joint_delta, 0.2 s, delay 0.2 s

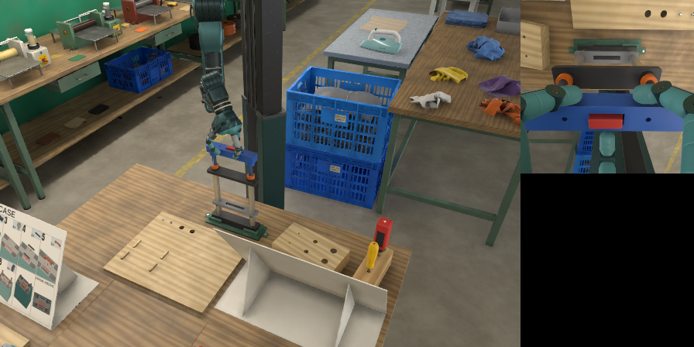R joints -72 2 134 20 -101 162, 136 301 358, -4 -4 -100, 18 -98 3, 62, tips 0 -39 146, 34 20 146, -35 20 146. Torso joints 832. Base. Camera 514 1502 1166, -31 -75 -59, -92 39 -2

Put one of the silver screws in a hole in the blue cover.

R500506506501488504499t500500499i499500498m501499498 B500500500
